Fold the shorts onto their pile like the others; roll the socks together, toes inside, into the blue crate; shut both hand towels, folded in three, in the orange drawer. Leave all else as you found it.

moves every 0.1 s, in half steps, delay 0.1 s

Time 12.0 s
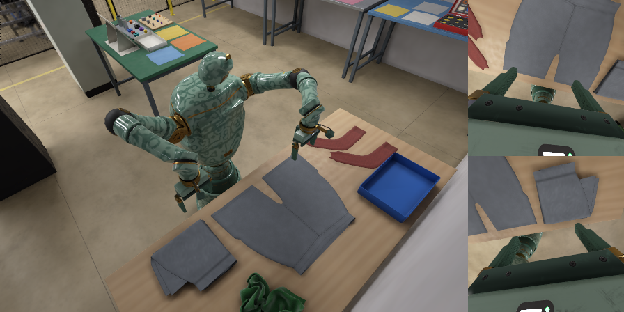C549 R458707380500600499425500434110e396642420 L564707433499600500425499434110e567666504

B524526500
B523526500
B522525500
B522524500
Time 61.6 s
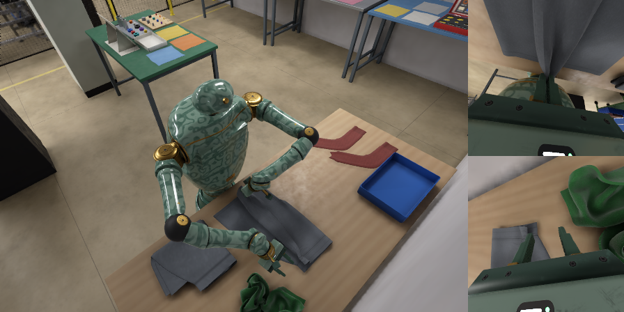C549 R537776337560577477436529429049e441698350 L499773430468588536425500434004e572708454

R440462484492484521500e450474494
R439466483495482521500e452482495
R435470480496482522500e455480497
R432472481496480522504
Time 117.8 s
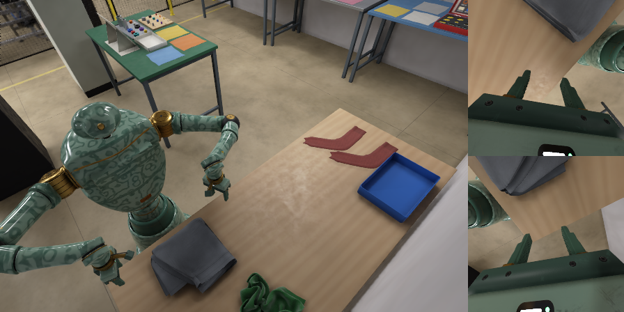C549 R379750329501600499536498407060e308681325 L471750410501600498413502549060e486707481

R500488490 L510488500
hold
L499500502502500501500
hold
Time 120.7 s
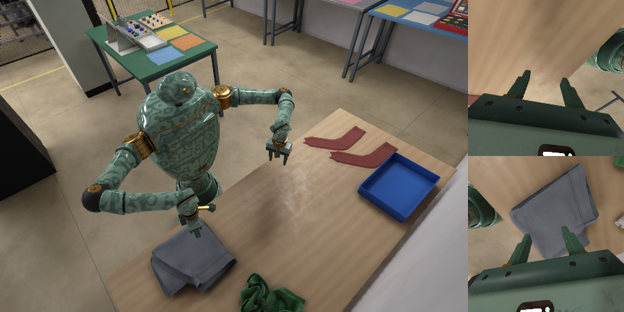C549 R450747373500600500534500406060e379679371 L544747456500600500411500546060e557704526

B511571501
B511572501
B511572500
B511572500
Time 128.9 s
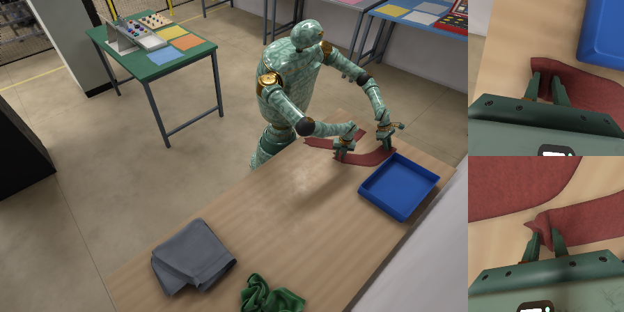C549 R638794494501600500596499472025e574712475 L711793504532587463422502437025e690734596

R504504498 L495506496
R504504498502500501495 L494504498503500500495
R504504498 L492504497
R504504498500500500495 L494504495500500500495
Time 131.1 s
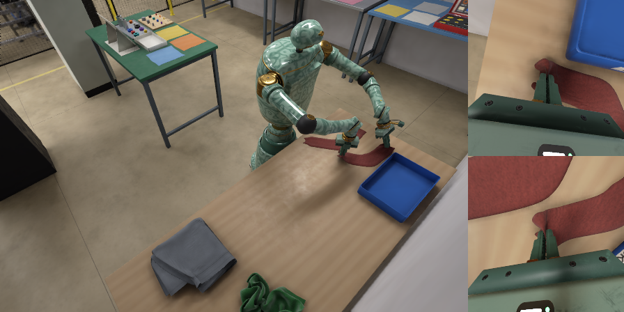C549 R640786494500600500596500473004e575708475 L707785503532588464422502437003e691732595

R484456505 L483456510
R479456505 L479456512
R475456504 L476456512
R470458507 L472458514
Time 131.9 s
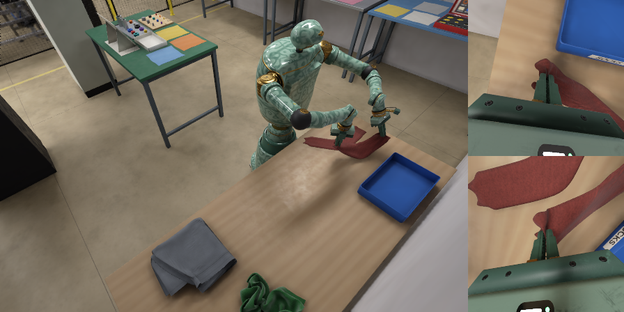C549 R630769496501600500596499473004e566696470 L696769509532588464422502437003e695725599

R464494515499496502500 L465492524502496504500
R461494519502494501500 L463494527502494504500
R460496520502494501500 L461496529502494504500
R462496521500496500500 L461496529501496506500
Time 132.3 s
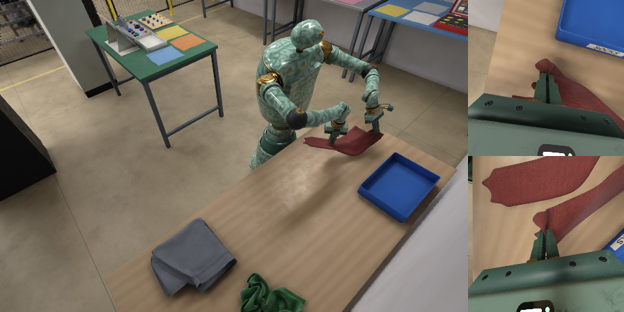C549 R622767500500600500597500476004e560694468 L689767514531589465424501435003e696725601

R467498521500496500500 L467498525501496506500
R474498515 L475500521
R481500509502498501500 L482500514502498501500
R489500504 L490500507502498501500
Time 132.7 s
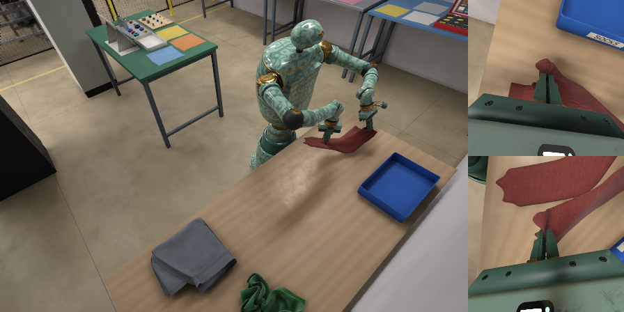C549 R615767504501600500598499478004e556693467 L682767519529590467426499433003e697724603

R495500504499498502500
hold
R502498501500500500500
hold
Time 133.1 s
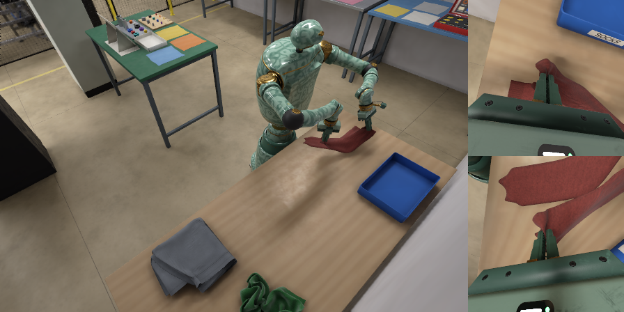C549 R614767504500600500598500479004e556693467 L681767519529590467426499432003e697724602

hold
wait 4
R498500506 L497498508
R495500514 L497500515
R493502522 L495500521
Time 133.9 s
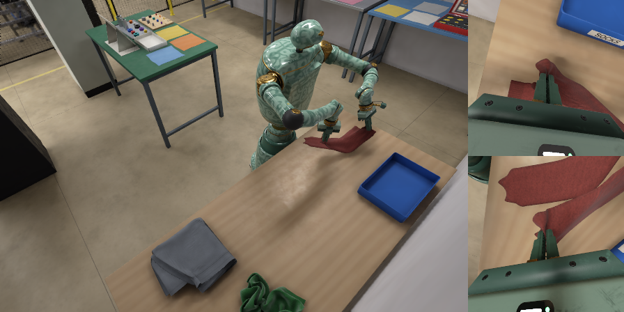C549 R614767504500600500598500479004e556693467 L681767520529590467426499432003e697724603

R494504525 L493502527
R493508530 L493504530
R492510531e518498506 L492506531
R493512530 L493510530
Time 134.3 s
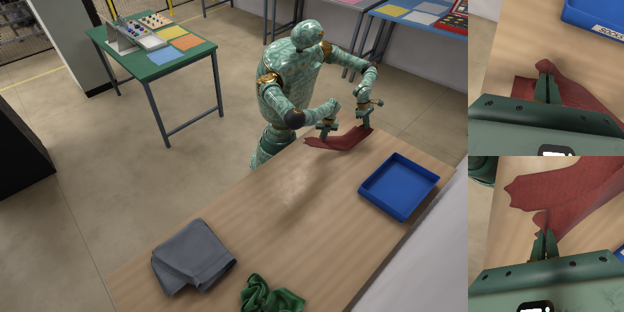C549 R613768509500600500598500479004e558693467 L680767525529590467426499432003e698724607

R494514525 L494512525
R495522521 L496520519
R494528518 L495528516
R495532516 L495532516
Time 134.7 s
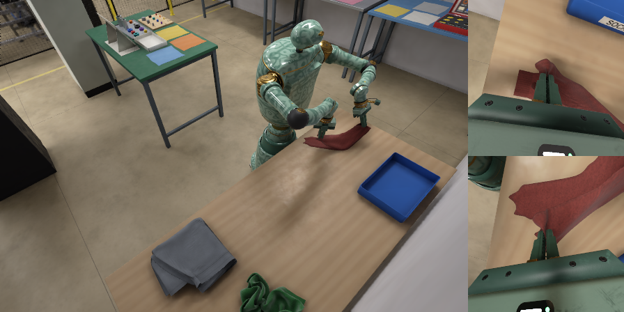C549 R612772515500600500598500479004e562694469 L679771530529590467426499432003e698726612

R497532515 L495532516
R495532516 L497532518
R494530518 L494530518
R496530519 L494528518
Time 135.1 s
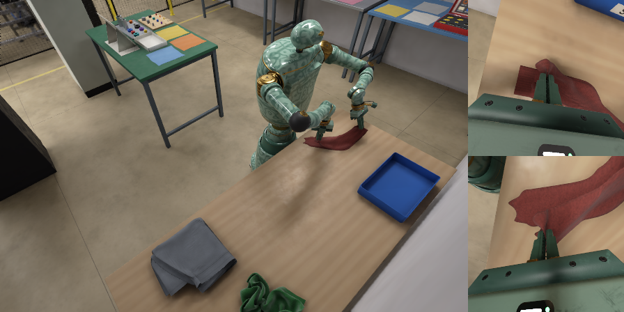C549 R611779518500600500598500479004e564699469 L678778534529590467426499432003e697729615

R496528519 L494530518
R495528516 L497530518
R497530515 L497530518
R498528513 L495526514
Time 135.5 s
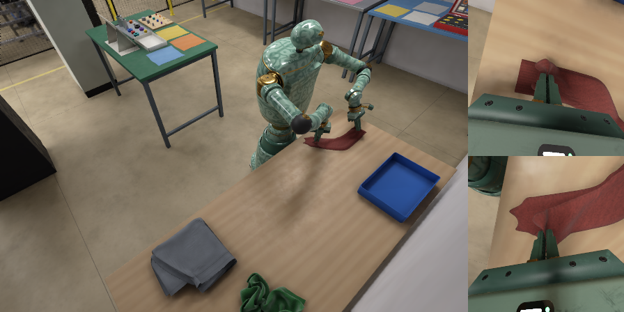C549 R610785522500600500598500479004e567704471 L677784538529590467426499432003e696732619

R497524510 L497524510
R497518508 L497518508
R498512506 L499512504
L499506502
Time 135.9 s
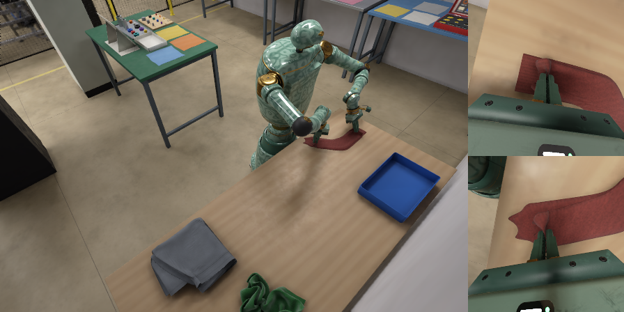C549 R610791524500600500598500479004e569709472 L677790540529590467426499432003e695735621

L499502502
hold
hold
R497500500 L502500501500500500510
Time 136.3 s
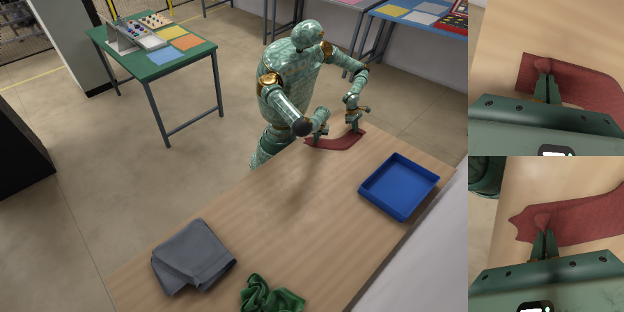C549 R610792525500600500598500479004e569709472 L676791540529590467426499432003e695735622

R496500502500500500507 L503500502500500500508
R493500502 L504500505
R493500502500498500511 L504498505500500500511
R490500503 L505498506
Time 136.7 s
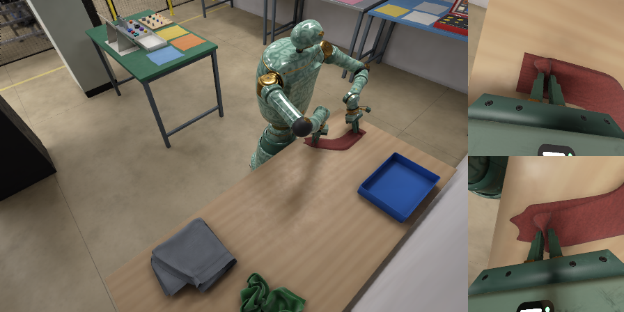C549 R609792525500600500598500479022e569709472 L677791541529590467426499432011e695735622

R490500503500500500510 L507500508500500500516
R489500504 L507500508
R489500504500500500510 L507500508500500500510
R489500504 L508500509
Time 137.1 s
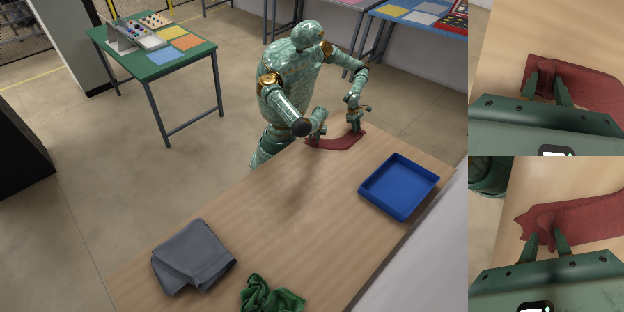C549 R607792526500600500598500479042e568710472 L679791542529590467426499432042e696734624

R489500504500500500508 L508500509500500500508
R488498503 L508498509
R486498505 L508498509
R486496505 L507496510
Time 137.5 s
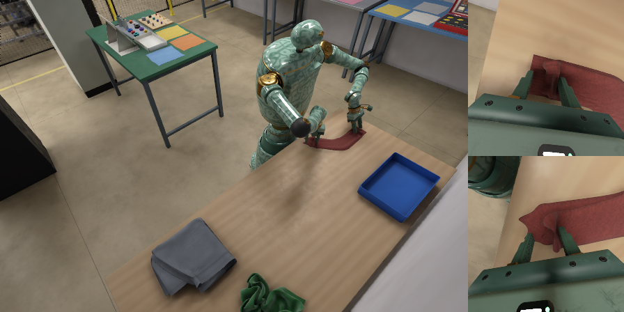C549 R604792527500600500598500479050e567710471 L681791544529590467426499432050e696733627

R488494503 L506492512
R489490504 L506486512
R489488504500500500496 L508482513
R492486504 L508474513
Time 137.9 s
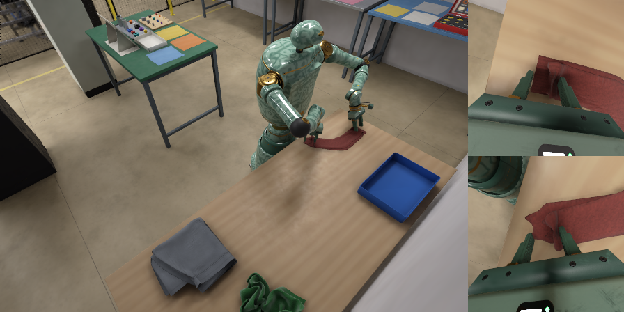C549 R602790527500600500598500479050e566709471 L682789546529590467426499432050e697732629

R492484504500500500496 L509462514
R493482502 L509452514
R493480502 L509444514
R493480502 L509442514e510462513
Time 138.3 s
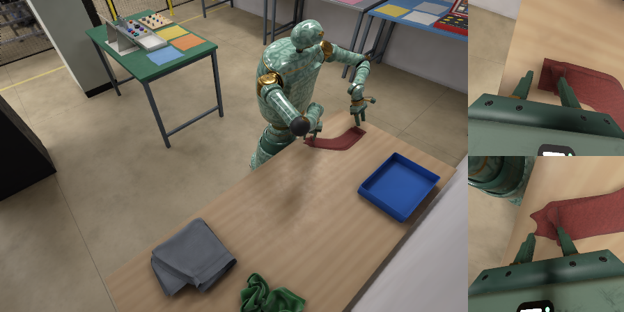C549 R601787528500600500598500479045e566706470 L684780549529590467426499432050e698727633

R496482502 L508444513
R499484502 L506456509
R499490502500500500497 L505468506
R500494500 L502482504
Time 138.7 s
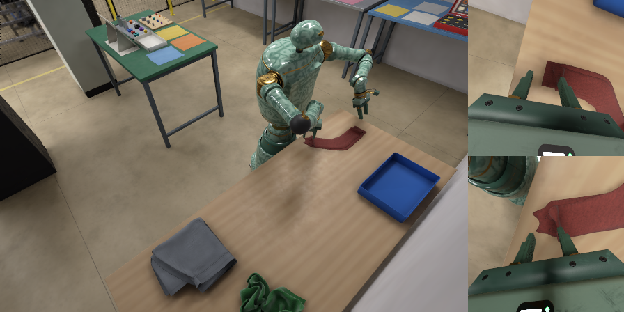C549 R600783528500600500598500479045e566703470 L686769552529590467426499432050e700720636

hold
hold
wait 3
R503504500500502500500
R508508499500506500503
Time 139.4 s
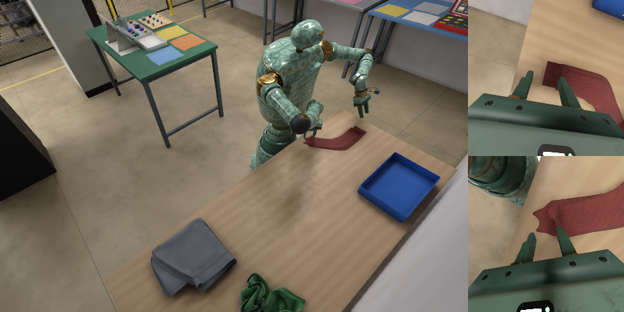C549 R600783528500600500598500479042e566703470 L686768552529590467426499432050e700719636

R514512498500508500500
R518516496500510500503
R516520495500512500500
R512520497498514499500
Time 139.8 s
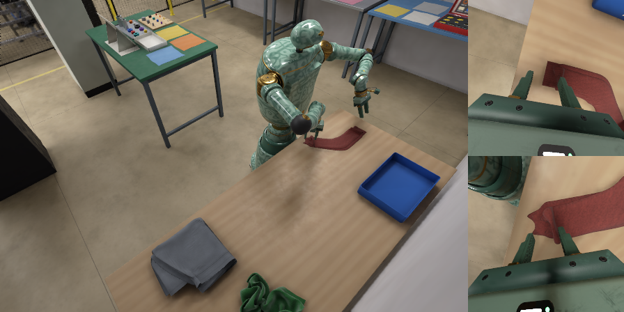C549 R603786528500600500597500474048e567705471 L686768552529590467426499432050e700719636

R507522498498510499500
R503522500500506500500
R500518500
R499516502
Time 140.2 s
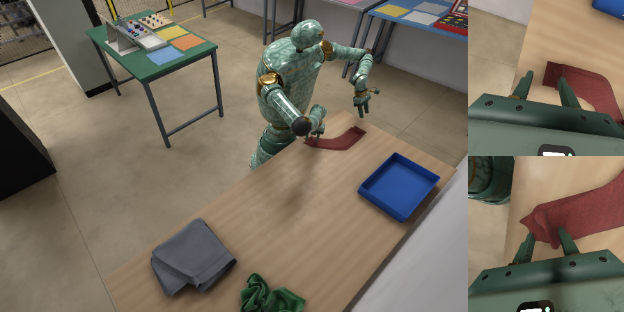C549 R605791527500600500594500467048e568708471 L686768552529590467426499432050e700719636

R499512502
R500510500
R500506500
R499504502
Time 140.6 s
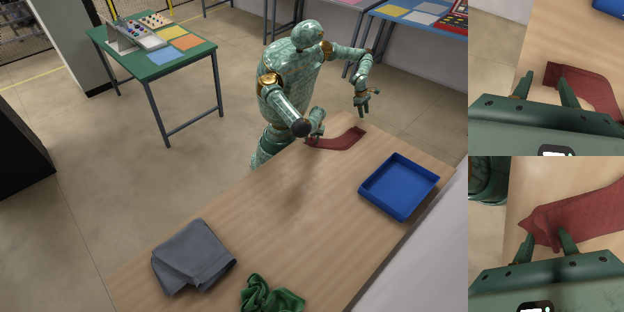C549 R605794527500600500594500466048e568711472 L686768552529590467426499432050e700719636

hold
R499504502
hold
hold
R502504501502500501495
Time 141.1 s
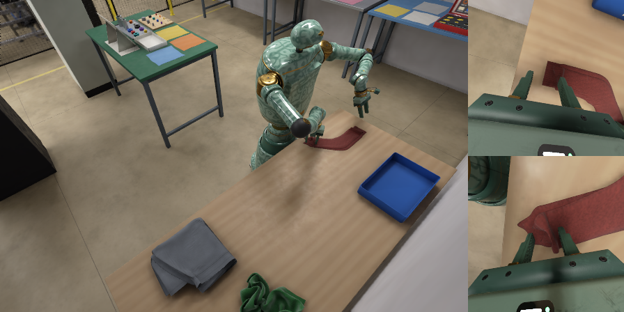C549 R605794527500600500594499466048e568711472 L686768552529590467426499432050e700719636

R503504500502500501490
R503504500
R503504500499498502493
R504504498
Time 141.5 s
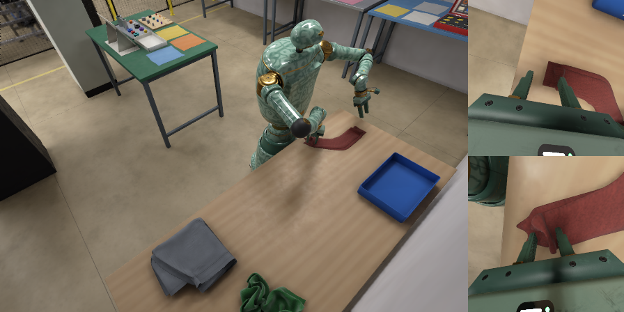C549 R606794527501600500594499466031e568711472 L686768552529590467426499432050e700719636

R504504498500500500496
R506504499
R504504498502500501494
R504504498
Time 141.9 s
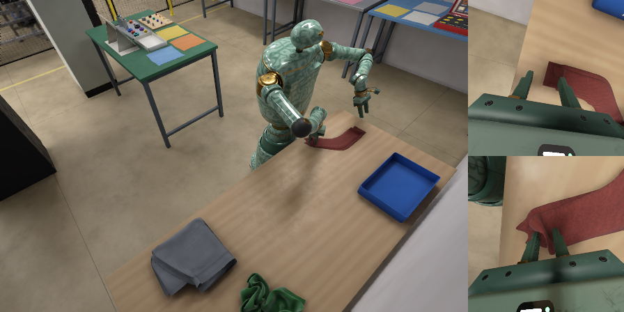C549 R607794527501600500594499467020e568711472 L686768552529590467426499432050e700719636

R504504498499500502495
R504504498
R504504498500500500495
R505504496
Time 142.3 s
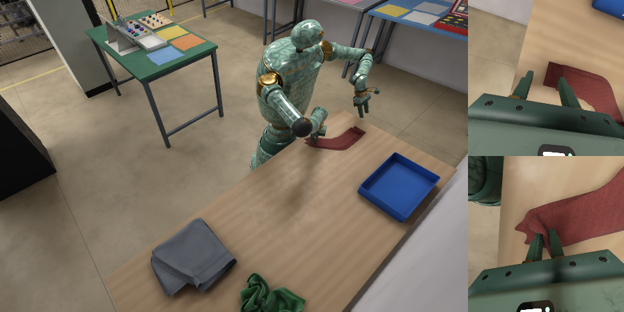C549 R608794526500600500594499467010e569710472 L686768552529590467426499432050e700719636

R504504498500500500497
R507504498
hold
R504504498
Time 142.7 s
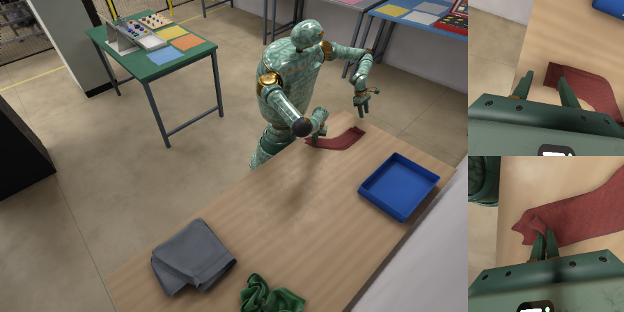C549 R609794526500600500594499467005e569710472 L686768552529590467426499432050e700719636

R505504496
hold
hold
hold
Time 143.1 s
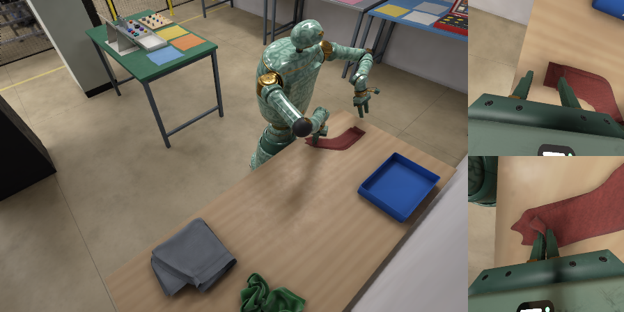C549 R609794526500600500594500467005e569710473 L686768552529590467426499432050e700719636

hold
hold
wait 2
L501498498
L504498495500502497500
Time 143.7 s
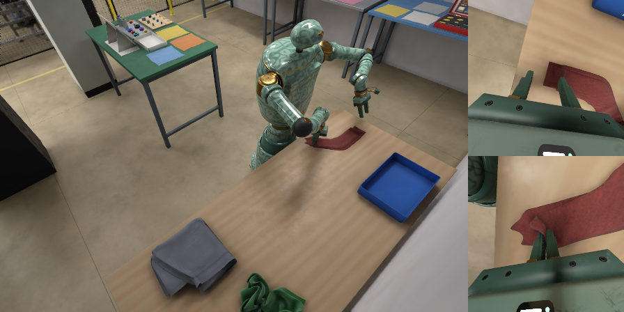C549 R609794526500600500594500467005e569710473 L686768552529590467426499432050e700719636

L506494489498508493500
L510492483496512489500
L515488473493516485500
L521482465491522478500
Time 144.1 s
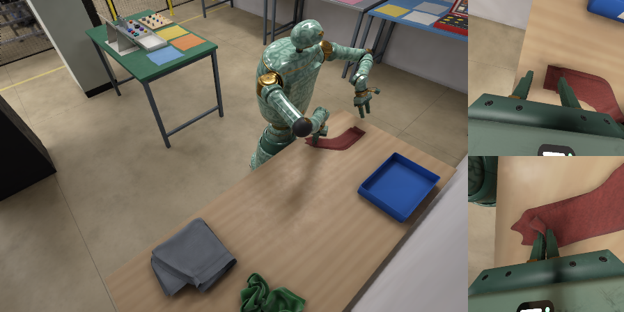C549 R609794526501600500594499467005e569710473 L687767550531588464423501436050e700719636

L522476459490528473500
L524468453491532466500e501498488
L526462447490534460500
L528454441490538453500
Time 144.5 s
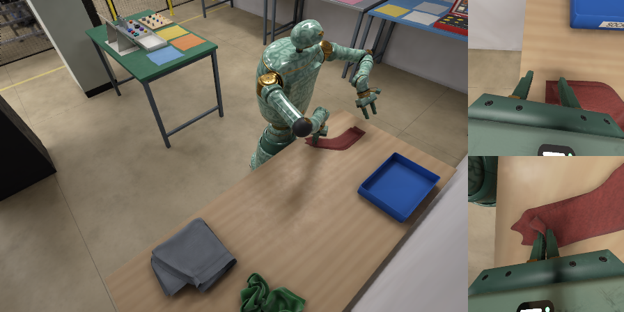C549 R609794526500600500594499467005e569710473 L692762541539578452413514452050e700720634

L525446439490542446500
L522438437491542438500
L518428436494542431500
L513420435497544420500e500506483
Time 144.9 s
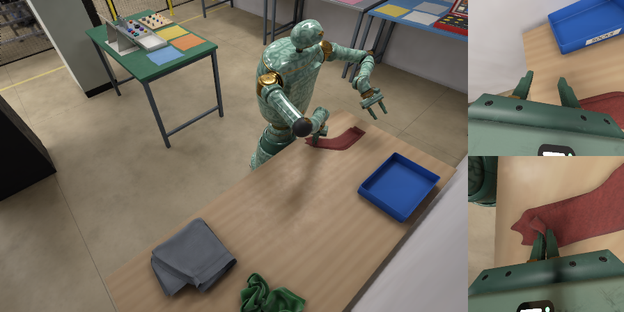C549 R609794526500600500594499467005e569710473 L698751528549557434415546476050e701720631

L505412436497544410500e499510484
L496408442497540403500e497508483
L483402445500536396500e499506482
L470402450502530387500e498506479
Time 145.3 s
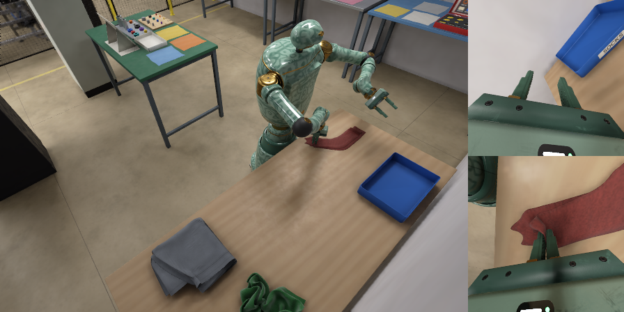C549 R609794526500600500594499467005e569710473 L699733515551522417456590497050e701721627

L456404458502524380500e498506479
L445408464500518376500e498506479
L433416470499512370500e498506479
L422428475495506365500e499506477
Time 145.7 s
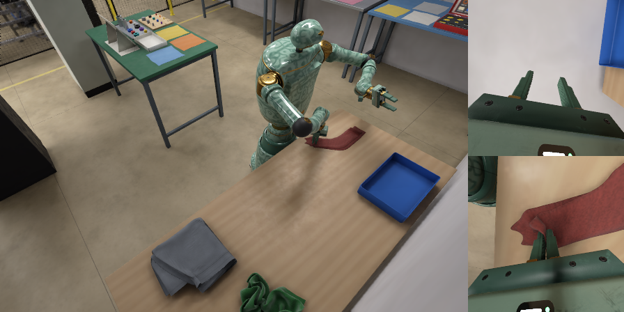C549 R609794526501600500594499467005e569710473 L691712505536484408541591500050e701721622

L414442481494500364500e498504479
L409456485491492361500e497504478
L406470490486488360500e497504478
L407488491482484363500e497504478
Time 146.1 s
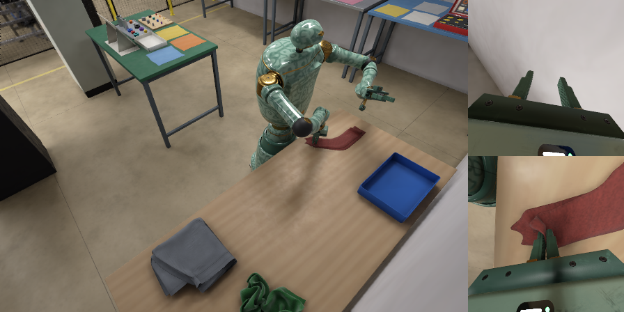C549 R609794526501600500594499467005e569710473 L673699501505458409599513499050e700722617

L412504492477482363500e497502478
L417516491473480368500e497502478
L424528491471478371500e497502478
L436536490468478375500e497500480
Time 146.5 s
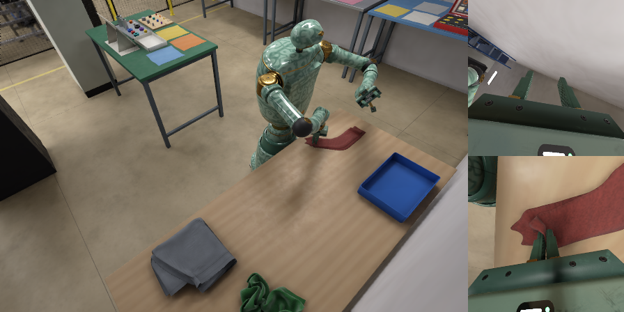C549 R609794526501600500594499467005e569710473 L654699499472456415563424518050e699723612

L447542488465478379500e497498480
L456544485466480385500e497498480
L465546484465480392500e496498482
L476544482465482399500e497498483
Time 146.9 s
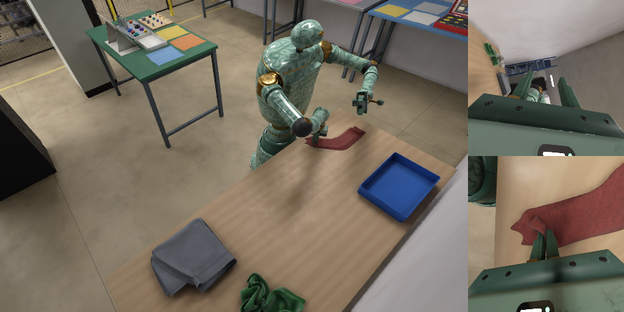C549 R609794526501600500594499467005e569710473 L642708496452471418478413544050e698723608

L486542482467484406500e497496483
L491538481470486413500e498496486
L496534482473488423500e497498488
L499530484475490432500
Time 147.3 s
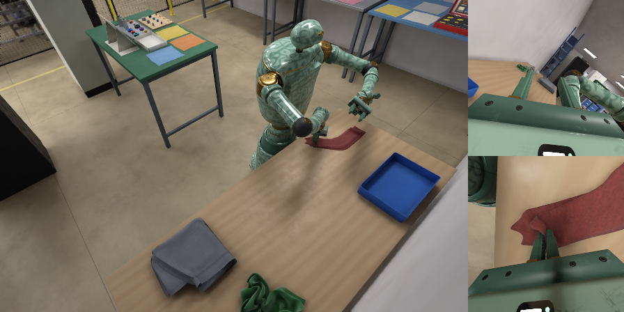C549 R609794526501600500594499467005e569710473 L639717492447487417425463554050e698723604

L503526485478492439500
L505520486481492449500
L506514489485494459500
L504510491488494469500
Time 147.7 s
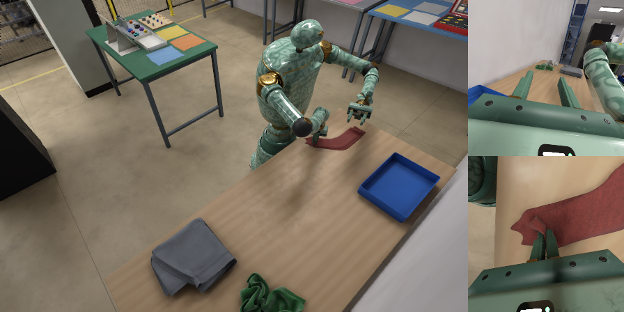C549 R609794526501600500594499467005e569710473 L639723488448496414415510551050e697723602

L503508492492496477500
L502504497497498488500
hold
hold
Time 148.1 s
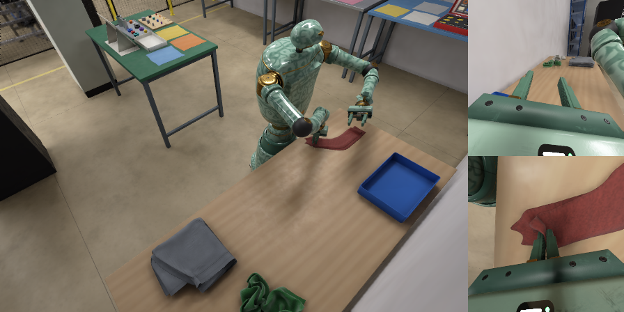C549 R609794526501600500594499467005e569710473 L640725487450500413417529547050e697723601

hold
R499502502500500500497
R497500500500500500505
R496498502
R496494502499500502508
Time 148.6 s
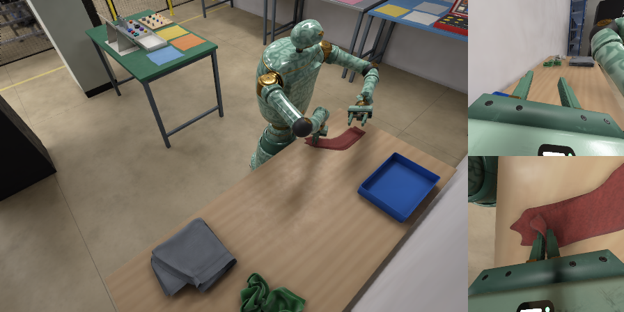C549 R609794526501600500594499467009e569710473 L640725487451500413417529547050e697723601

R495492504
R494492505500500500507
R492496504499500494500
R492498504497500490508
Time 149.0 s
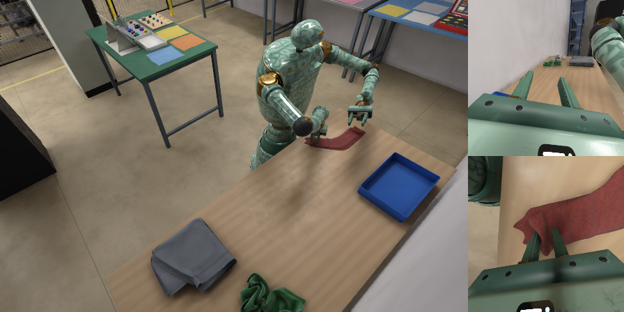C549 R608792526500600500594500467024e570709473 L640725487451500413417529547050e697723601

R489498504495500486500
R489498504495500486506
R492498504497500488500
R496500502496500489500
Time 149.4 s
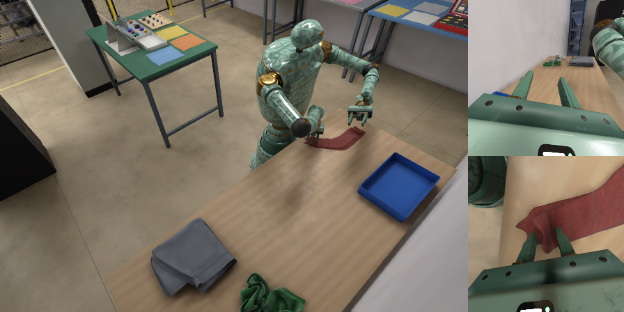C549 R606792527509600497594490467038e567710472 L640725487451500413417529547050e697723601

R497502500498500493500
hold
R499504502
R499506502
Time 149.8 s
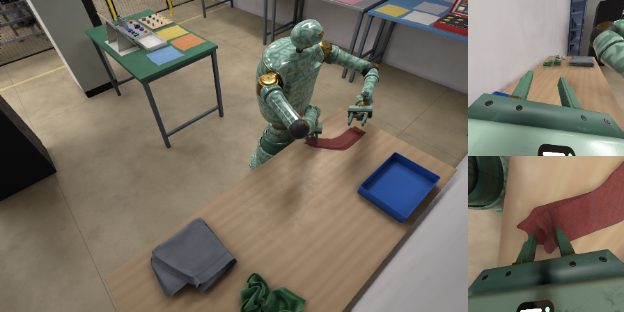C549 R606792527514599495593485467038e566712471 L640725487451500413417529547050e697723601

R500506500
R500506500
hold
R500506500
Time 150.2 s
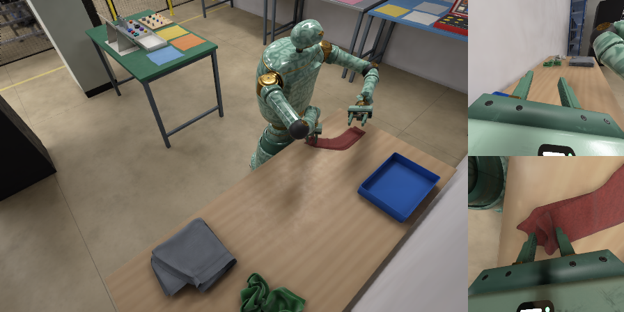C549 R606793527514599495593485467038e566712471 L640725487451500413417529547050e697723601

hold
hold
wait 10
R502506501498500499496
R503508500498500499491
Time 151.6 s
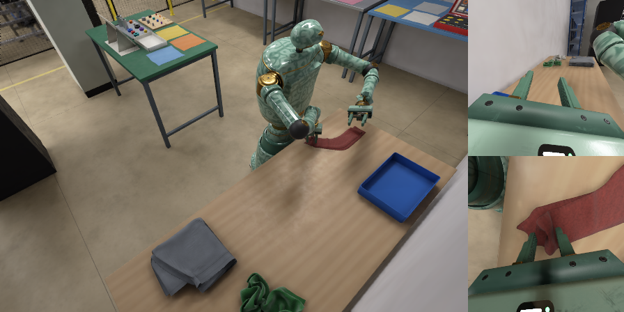C549 R606793527513599495593486467037e566712471 L640725487451500413417529547050e697723601

R504506498
R505506496501502498496
R507506498
R505506496498500499496
